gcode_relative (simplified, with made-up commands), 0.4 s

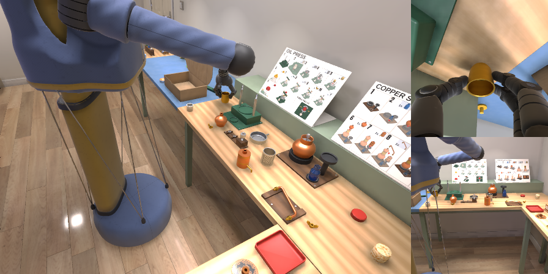R 629 341 65, 18 32 -93, -88 47 -1, 46, tips 0 -34 176, 15 34 178, -15 36 178. Base. Camera 488 -1093 765, 1 81 -59, 100 2 4

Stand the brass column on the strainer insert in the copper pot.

G91 G1 X19.9 Y-16.8 Z94.8 A0.1 B0.0 C-4.0 S32.0
